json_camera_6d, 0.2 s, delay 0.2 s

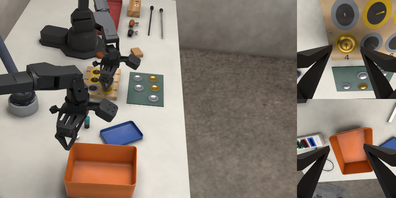R -206 108 1004, -13 80 58, 15 -56 81, 66. L -155 -57 1422, -11 77 63, 12 -62 78, 55. Camera 913, 10 -77 -63
{"right": {"position": [-0.206, 0.108, 1.004], "rotation": [-0.981, -0.189, 0.050, 0.150, -0.564, 0.812], "gripper": 0.066}, "left": {"position": [-0.155, -0.057, 1.422], "rotation": [-0.986, -0.163, 0.028, 0.125, -0.619, 0.775], "gripper": 0.055}}

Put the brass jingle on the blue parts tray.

{"right": {"position": [-0.206, 0.108, 1.004], "rotation": [-0.981, -0.188, 0.049, 0.148, -0.564, 0.812], "gripper": 0.066}, "left": {"position": [-0.156, -0.046, 1.430], "rotation": [-0.986, -0.163, 0.028, 0.124, -0.620, 0.775], "gripper": 0.055}}
